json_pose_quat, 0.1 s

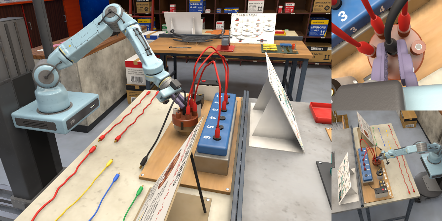R 723 -50 141, 75 -35 -57, -42 -91 0, 14. Base. Camera 943 -998 575, -27 86 -43, 96 29 -3
{"arm": {"position": [0.723, -0.050, 0.141], "rotation": [0.101, 0.865, -0.190, 0.454], "gripper": 0.014}, "base": [0.000, 0.000, 0.000]}

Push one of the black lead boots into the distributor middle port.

{"arm": {"position": [0.723, -0.050, 0.144], "rotation": [0.099, 0.866, -0.191, 0.452], "gripper": 0.000}}
